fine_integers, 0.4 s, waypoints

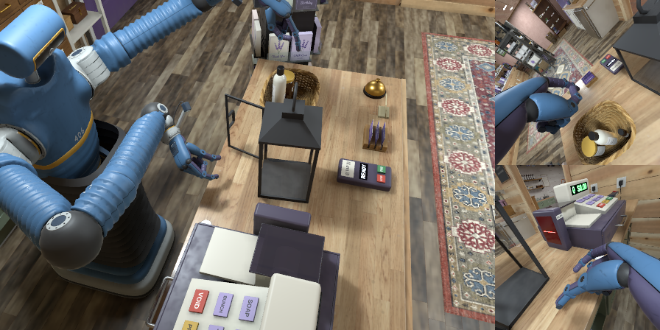R 643 -57 94, 79 21 -58, 22 -97 -4, 36, tips 16 5 143, 15 77 142, 6 34 80, -9 31 71. L 745 284 332, 0 0 -100, -100 0 0, 0, tips 34 -90 107, 30 -118 142, 6 -31 68, -9 -28 61. Camera 924 -746 970, -16 63 -76, 97 25 0
64327,-5693,9424,-26590,-2719,-13645,3590,1554,485,14347,1524,7701,14192,628,3449,8006,-850,3149,7053,74546,28413,33248,22200,-22202,-24,0,3448,-9000,10674,2974,-11841,14182,563,-3052,6751,-892,-2845,6112

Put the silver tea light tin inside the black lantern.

63348,-13390,6606,-28530,4299,-14593,3472,1507,600,14346,1486,7712,14209,721,3449,8027,-852,3159,7038,74497,28442,33200,22217,-22204,-26,0,3444,-8984,10689,2978,-11821,14189,579,-3015,6830,-900,-2840,6179
